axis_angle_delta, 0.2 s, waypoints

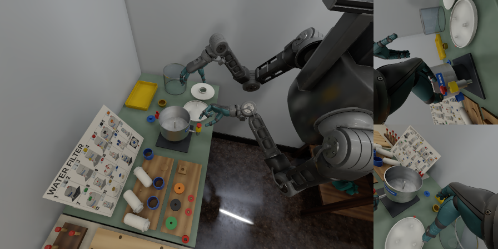R 508 -172 1033, 0 0 -100, 94 35 0, 96, tips 15 -12 123, 21 106 124, 4 106 125, -13 107 122. L 417 -2 938, 65 62 -44, -70 72 -2, 22, tips 15 -21 124, 15 -73 126, 7 -43 74, -10 -40 66. Base. Camera 434 517 1638, 8 -56 -82, -98 -19 3

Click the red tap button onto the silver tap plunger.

right position: 0.0 0.0 0.0; thumb: 0.0 0.0 0.0; ring: 0.0 0.0 0.0
left position: 0.2 0.1 0.6; rotation: -0.67 0.74 0.00 10.2; gripper: 1.4; thumb: 0.0 -0.5 0.0; index: 0.0 0.6 0.0; middle: 0.0 0.0 0.0; ring: 0.0 0.0 0.0
